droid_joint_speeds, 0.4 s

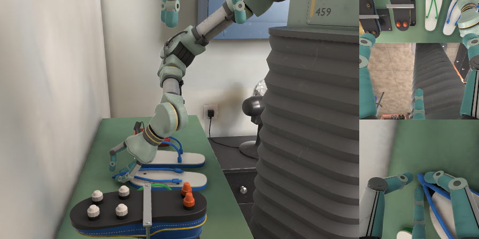R joints 34 47 -78 98 33 -92 -41, 475 -381 805, 49 -44 -75, -55 51 -66, 23, tips 0 -20 146, 17 9 147, -17 10 147. L joints 110 1 -90 85 -107 112 -43, 446 -81 1241, 0 0 -100, 0 -100 0, 142, tips 0 82 147, 71 -41 147, -71 -41 147. Torso joints 507. Base. Camera 774 336 1257, -55 -76 -36, -81 59 0

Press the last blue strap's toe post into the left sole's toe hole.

[-0.04, -0.01, 0.00, 0.00, -0.06, -0.04, 0.06, 0.84, 0.000, 0.000, 0.000, 0.000, 0.000, 0.000, 0.000, 0.000, 0.000, 0.00, 0.00, 0.00, 0.00, 0.00, 0.00, 0.00, 0.00, 0.000, 0.000, 0.000, 0.000, 0.000, 0.000, 0.000, 0.000, 0.000, 0.000, 0.000, 0.000, 0.000]
